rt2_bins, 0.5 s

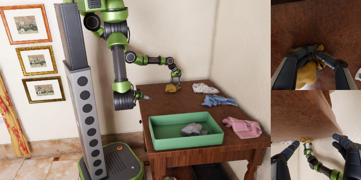R 318 -64 824, 69 46 -56, -55 84 0, 89, tips 0 -54 145, 12 52 147, -12 53 146. L 704 55 776, -3 1 -100, 82 -57 -3, 0, tips 0 5 139, 12 -9 143, -12 -9 143. Base. Camera -327 -1252 1542, 39 81 -43, 89 -46 -5

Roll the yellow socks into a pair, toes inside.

0 128 128 128 128 128 128 75 128 128 128 128 128 128 128 128 128 124 131 127 128 128 128 255 128 118 122 128 136 125 128 136 125 128 128 128
